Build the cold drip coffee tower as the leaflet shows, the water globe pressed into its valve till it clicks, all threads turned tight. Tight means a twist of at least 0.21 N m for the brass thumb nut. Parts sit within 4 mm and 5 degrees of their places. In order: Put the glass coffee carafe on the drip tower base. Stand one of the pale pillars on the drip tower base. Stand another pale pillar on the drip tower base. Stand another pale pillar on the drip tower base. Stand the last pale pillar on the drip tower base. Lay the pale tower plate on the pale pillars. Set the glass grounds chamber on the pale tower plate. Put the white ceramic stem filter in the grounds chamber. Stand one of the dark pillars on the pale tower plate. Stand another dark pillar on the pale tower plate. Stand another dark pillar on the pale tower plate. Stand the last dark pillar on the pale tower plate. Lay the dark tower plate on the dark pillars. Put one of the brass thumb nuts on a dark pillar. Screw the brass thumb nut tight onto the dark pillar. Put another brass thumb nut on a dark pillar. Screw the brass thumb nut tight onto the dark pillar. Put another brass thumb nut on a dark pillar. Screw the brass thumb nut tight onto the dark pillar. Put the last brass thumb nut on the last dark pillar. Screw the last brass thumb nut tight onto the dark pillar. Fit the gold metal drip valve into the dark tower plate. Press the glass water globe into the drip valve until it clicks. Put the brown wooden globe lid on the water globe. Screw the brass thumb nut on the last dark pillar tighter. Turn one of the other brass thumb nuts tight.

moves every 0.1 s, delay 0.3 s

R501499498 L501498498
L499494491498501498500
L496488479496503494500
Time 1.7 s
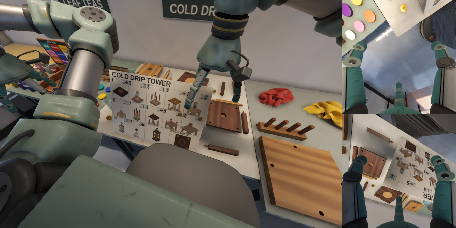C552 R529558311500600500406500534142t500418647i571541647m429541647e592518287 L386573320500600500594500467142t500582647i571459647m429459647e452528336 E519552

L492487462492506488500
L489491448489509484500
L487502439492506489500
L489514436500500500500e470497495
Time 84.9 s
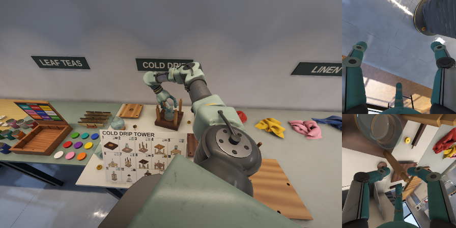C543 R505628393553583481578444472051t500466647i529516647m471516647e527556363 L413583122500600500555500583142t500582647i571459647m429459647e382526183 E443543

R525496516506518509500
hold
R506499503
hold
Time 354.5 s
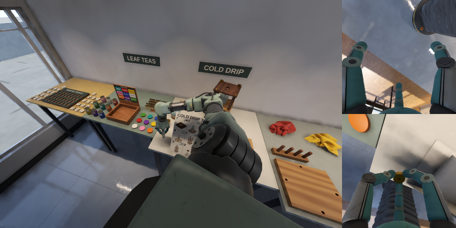C543 R488667372500600500593500463022t500482646i516509646m482510646e553586355 L413583122500600500555500583142t500582647i571459647m429459647e382526183 E443543

R517419515495498496500
R520421518495498496500
R525424523496498497500
R529429527497498498500
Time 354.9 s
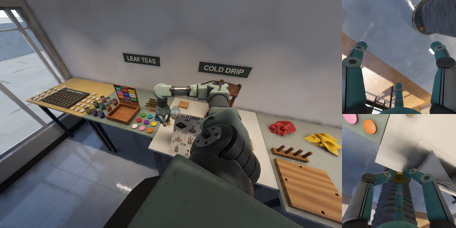C543 R491641375503600495593495464022t500482646i516509646m482510646e556573357 L413583122500600500555500583142t500582647i571459647m429459647e382526183 E443543

R531441528499498500500
R529455525501499501500
R521472517
hold
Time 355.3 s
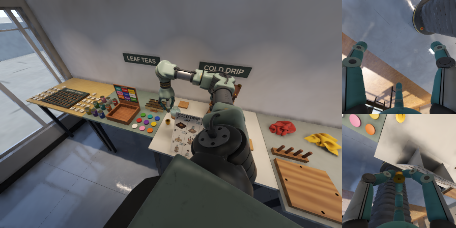C543 R499616382507599491594491467022t500482646i516509646m482510646e558564358 L413583122500600500555500583142t500582647i571459647m429459647e382526183 E443543

hold
hold
hold
hold
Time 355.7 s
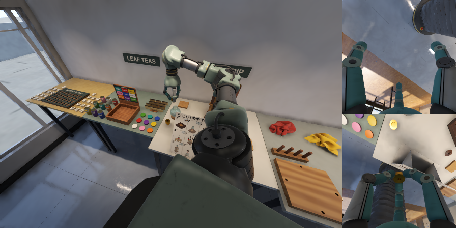C543 R506605389506599491594492467022t500482646i516509646m482510646e561560357 L413583122500600500555500583142t500582647i571459647m429459647e381526183 E443543

hold
hold
hold
hold
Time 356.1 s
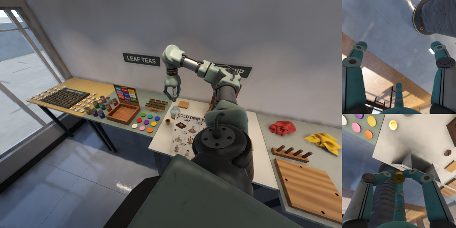C543 R506604389506599491594492467022t500482646i516509646m482510646e561560357 L413583122500600500555500583142t500582647i571459647m429459647e382526183 E443543

B500497498
B502489492
B504477484
R503501503500500501500 B505466475
Rt500507498m512494494 B506456468
B508448463
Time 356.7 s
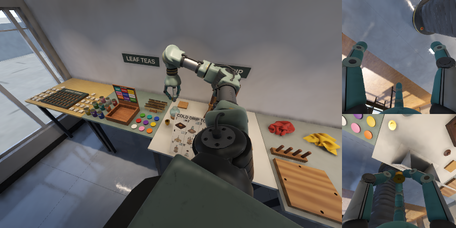C543 R506604390506599492594492467022t500482646i516509646m482510646e562560359 L413584122500600500555500583142t500582647i571459647m429459647e382526185 E443543

B508444461
B508444460
B507446461
B507451464
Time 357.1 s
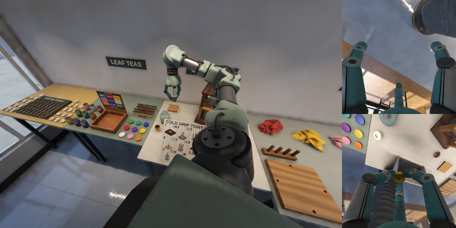C543 R507604390506600492594492467022t500482646i516509646m483510646e562560358 L413583123500600500555500583142t500582647i571459647m429459647e383526185 E443543

B506458470
B505467476
B503478484
hold
